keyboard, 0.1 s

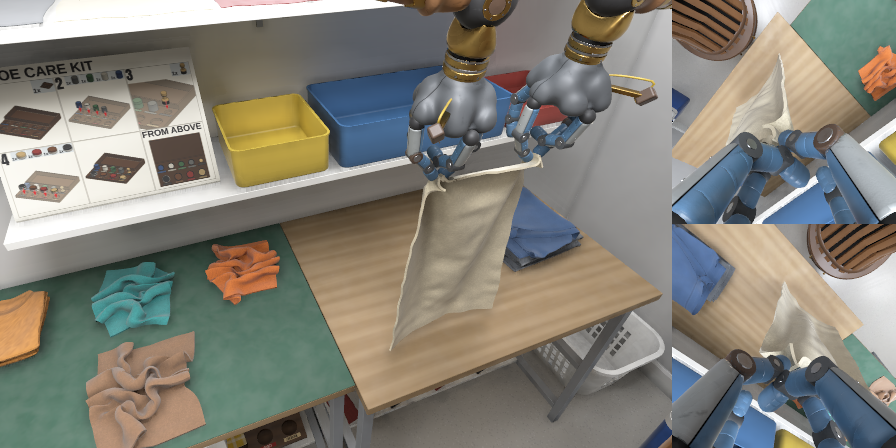R 372 398 696, -4 99 12, -94 0 -34, 2, tips 0 -3 175, -21 0 142, 0 19 179, -72 0 179. L 172 397 623, -4 99 12, -94 0 -34, 2, tips 0 5 175, -21 0 142, 0 -17 178, -72 0 179. Base. Camera 920, 0 64 77, 100 -1 0

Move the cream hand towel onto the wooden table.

R> d9 f1 s3 k1 x2 L> d9 f2 s3 x2
